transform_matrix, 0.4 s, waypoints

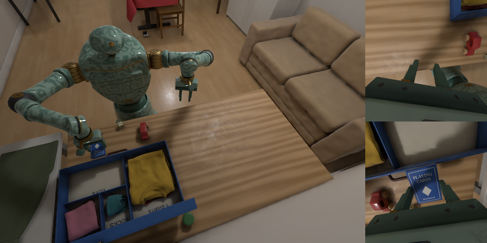R 588 -177 890, 0 0 -100, 2 -100 0, 66. L 479 324 980, 15 -8 -99, -34 -94 2, 38. Base. Camera 1040 103 1677, -51 20 -84, 31 95 4
right matrix: 1.000 0.017 0.001 0.588 0.017 -1.000 0.001 -0.177 0.001 -0.001 -1.000 0.890; gripper: 0.066
left matrix: 0.928 -0.340 0.152 0.479 -0.331 -0.940 -0.078 0.324 0.170 0.022 -0.985 0.980; gripper: 0.038
base: 0.000 0.000 0.000

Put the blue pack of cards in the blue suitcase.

right matrix: 1.000 0.004 0.010 0.677 0.004 -1.000 -0.009 -0.281 0.010 0.009 -1.000 0.881; gripper: 0.061
